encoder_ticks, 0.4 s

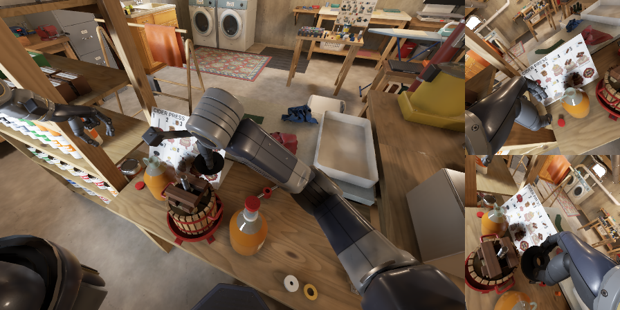R joints -14 69 -47 97 28 -115 52, 421 113 1135, 0 0 -100, 94 33 1, 34, tips 15 22 124, 24 71 125, 7 72 125, -10 42 56, -22 42 51. L joints 83 85 -68 75 103 -78 -25, 480 470 1121, -2 -14 -99, -95 30 -3, 37, tips 15 -21 124, 24 -73 126, 6 -73 125, -10 -40 66, -21 -39 60. Torso joints 633. Base. Camera 113 12 1493, 67 8 -74, 12 -99 0
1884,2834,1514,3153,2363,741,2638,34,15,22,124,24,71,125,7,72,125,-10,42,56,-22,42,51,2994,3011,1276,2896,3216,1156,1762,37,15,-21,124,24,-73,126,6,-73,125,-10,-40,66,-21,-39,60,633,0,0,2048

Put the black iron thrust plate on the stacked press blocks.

1796,2927,1391,3020,2432,822,2772,19,17,45,118,23,60,122,6,61,121,-11,43,56,-21,41,51,2994,3013,1277,2898,3216,1156,1765,37,15,-21,124,24,-72,126,6,-72,125,-10,-40,66,-21,-39,60,632,0,0,2048
